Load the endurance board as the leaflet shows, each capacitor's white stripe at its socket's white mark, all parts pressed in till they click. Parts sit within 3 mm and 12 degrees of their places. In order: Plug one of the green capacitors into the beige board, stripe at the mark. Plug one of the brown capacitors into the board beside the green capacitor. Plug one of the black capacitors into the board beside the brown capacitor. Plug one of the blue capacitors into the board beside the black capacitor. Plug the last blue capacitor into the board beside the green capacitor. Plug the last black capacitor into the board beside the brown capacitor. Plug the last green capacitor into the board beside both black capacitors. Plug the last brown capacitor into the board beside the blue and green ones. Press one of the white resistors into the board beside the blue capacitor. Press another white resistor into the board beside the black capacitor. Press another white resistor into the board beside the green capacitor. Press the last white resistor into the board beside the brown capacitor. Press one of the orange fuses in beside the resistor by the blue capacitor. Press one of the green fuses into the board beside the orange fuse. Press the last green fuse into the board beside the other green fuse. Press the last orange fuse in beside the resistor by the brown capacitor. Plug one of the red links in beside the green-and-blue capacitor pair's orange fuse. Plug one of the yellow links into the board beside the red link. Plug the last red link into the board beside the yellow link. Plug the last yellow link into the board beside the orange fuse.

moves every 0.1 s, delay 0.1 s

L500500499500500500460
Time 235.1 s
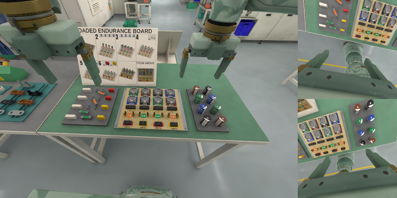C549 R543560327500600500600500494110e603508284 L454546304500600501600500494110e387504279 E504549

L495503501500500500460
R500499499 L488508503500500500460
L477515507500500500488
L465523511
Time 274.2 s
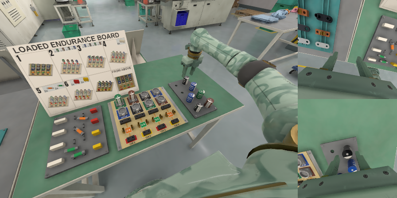C550 R560609390500600500591500541049e588555322 L368584268500600500592500539058e368534195 E477550

R500500500
hold
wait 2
R500504500500499500500
R499509500
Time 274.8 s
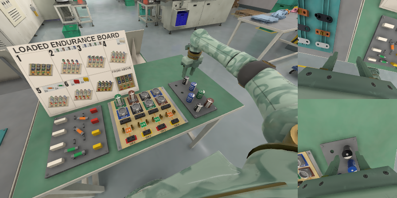C550 R560609390500600500591499541049e588555322 L368584268500600500592500539058e368534195 E477550

R499516500
R501519500
R501518500
R500513500
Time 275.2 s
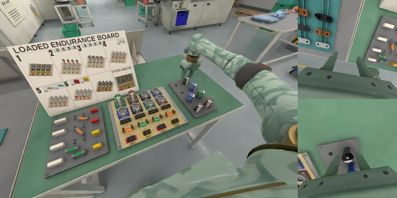C550 R560616390501600500591500542049e587558322 L368584268500600500592500539058e368534195 E477550

R500507499
R500502499
hold
hold
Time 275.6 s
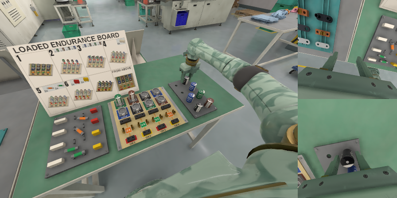C550 R560619390500600500591499542049e586559322 L368584268500600500592500539058e368534195 E477550

R500500500500499500460
R500500500500499500460
R500499500500500500460
R500499500500501500490
R500497500500500500490
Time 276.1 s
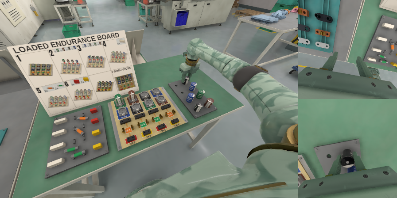C550 R559619390501600500591499543034e586559322 L368584268500600500592500539058e368534195 E477550

R501493499500500500490
R500485499
R497477498
R488474494
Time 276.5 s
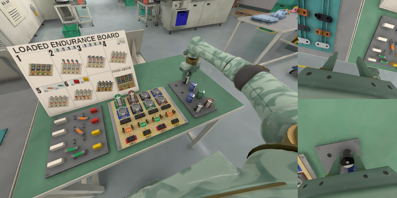C550 R559615390501600500591499542034e587557322 L368584268500600500592500539058e368534195 E477550

R473475487
R461481481500501500500
R453488478
R449494477499501501500
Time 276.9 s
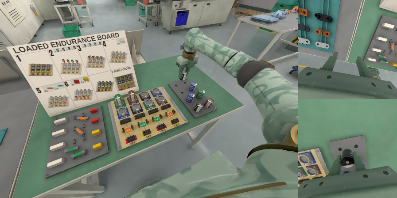C550 R547605384501600501591499541034e587555323 L368584268500600500592500539058e368534195 E477550

R448498476
R448499476
R448500476
R448500476499501501500
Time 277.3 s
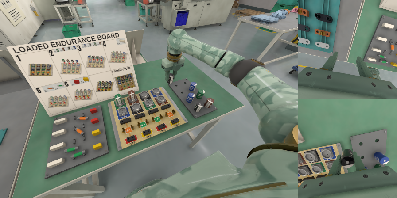C550 R525604374500600500591500541034e578556326 L368584268500600500592500539058e368534195 E477550

R448501476
R449502477
R451505477
R460508482
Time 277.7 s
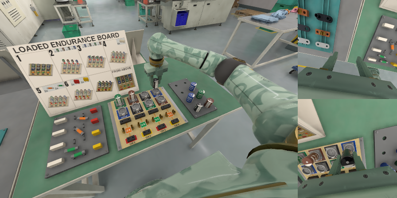C550 R503605364500600500592500540034e565556328 L368584268500600500592500539058e368534195 E477550

R474511488500501501500
R487510494
R496507498
R500504499
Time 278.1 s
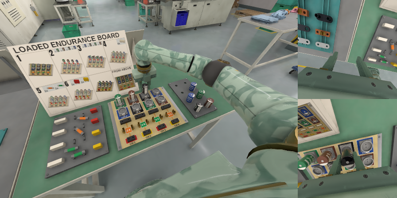C550 R493610359499600499592501539034e560559328 L368584268500600500592500539058e368534195 E477550

hold
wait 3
R500500500
hold
hold
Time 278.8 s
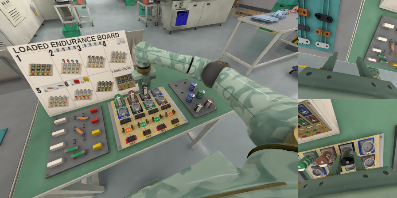C550 R493611359499600499592501539034e560559328 L368584268500600500592500539058e368534195 E477550

hold
R500502500500499500500
R499504501
R499505500500499499500
R499505500
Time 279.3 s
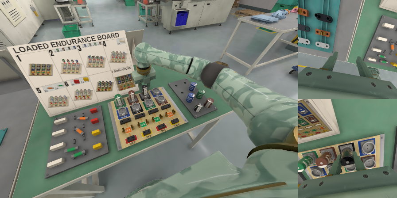C550 R493612360499600499592501540034e559560328 L368584268500600500592500539058e368534195 E477550

R500506499
R501506499
R500507499500500501500
R500508500
